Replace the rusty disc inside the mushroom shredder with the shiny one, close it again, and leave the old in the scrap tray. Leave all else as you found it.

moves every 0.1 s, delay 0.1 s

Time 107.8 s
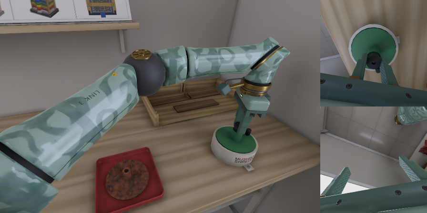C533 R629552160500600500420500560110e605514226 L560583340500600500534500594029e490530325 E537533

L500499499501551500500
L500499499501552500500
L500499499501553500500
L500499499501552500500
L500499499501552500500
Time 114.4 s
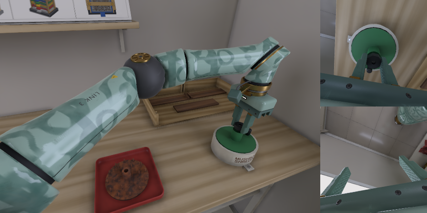C533 R629552160500600500420500560110e605514225 L560582340500600500472500596029e489532326 E537533

L500499498501551500500
L500499498501552500500
L500499498501552500500
L500499498501552500500
L500499499501553500500
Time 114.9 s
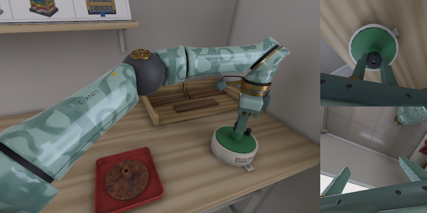C533 R629552160500600500420500560110e605514225 L560582340500600499561500579029e489530325 E537533

L500499499501553500500
L500499499501552500500
L500499499501551500500
L501499499501552499500
L501499499501552499500
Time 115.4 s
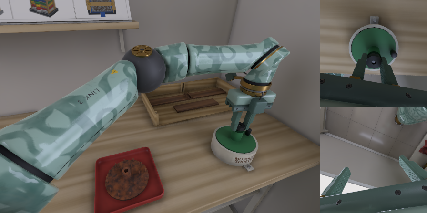C533 R629552160500600500420500560110e605514225 L560583340499600499600500492029e490528324 E537533

L501499499501552499500
L501499499501552499500
L501499499501552499500
L501499499501552499500
L501499499501551499500
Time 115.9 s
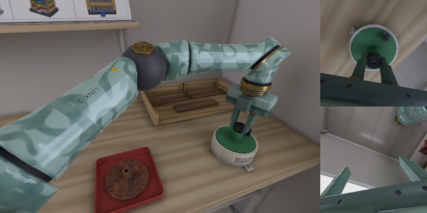C533 R629552160500600500420500560110e605514225 L560583340499600500556500417029e490526324 E537533

L501499499500552499500
L501499499500551500500
L501499499501552500500
L501499499500552499500
L501499499500552500500
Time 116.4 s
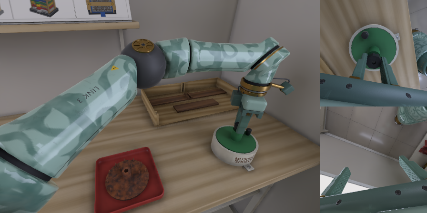C533 R629552160500600500420500560110e605514225 L560583340500600500454500411029e490525323 E537533

L501499499501552500500
L501499499500551499500
L501499498501552500500
L501499499501553500500
L501499498500552500500
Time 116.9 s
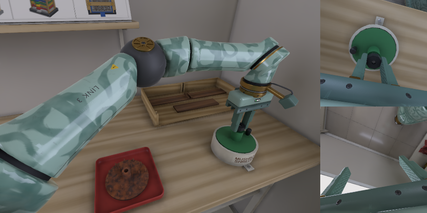C533 R629552160500600500420500560110e605514225 L560583340500600500401500489029e490524323 E537533

L500499499501549500500
L500499499500530499500
hold
hold
L500499499500500500500
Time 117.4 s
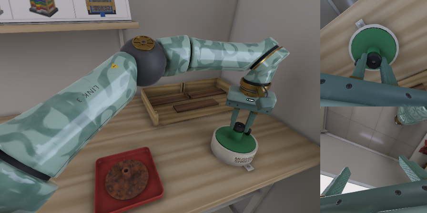C533 R629552160500600500420500560110e605514225 L560583340500600500410500544029e490524323 E537533

hold
hold
L500499498500478499515
L500499498500456499500
L500499500500449499500
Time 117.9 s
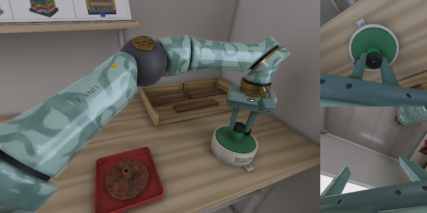C533 R629552160500600500420500560110e605514225 L560583340500600500403500523044e490524323 E537533

L500499500499448500500
L499499500499448500500
L499500500500449500500
L499500500500449499500
L500499500500449499500
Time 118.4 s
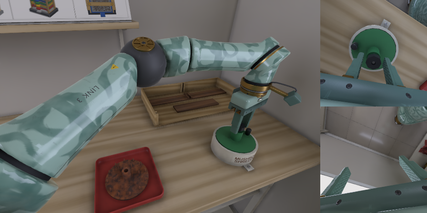C533 R629552160500600500420500560110e605514225 L560583340500600500427500432044e490525324 E537533

L500499500500448500500
L500500499500449500500
L500500499500449500500
L499499500500448499500
L499499500500448499500
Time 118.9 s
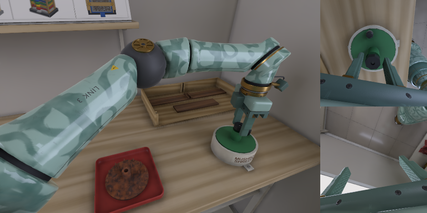C533 R629552160500600500420500560110e605514225 L560583340500600500517500401044e490525324 E537533

L499500500499449500500e500507502
L500500499499448500500
L500499500500449500500
L499499500500448500500
L499499499500448499500
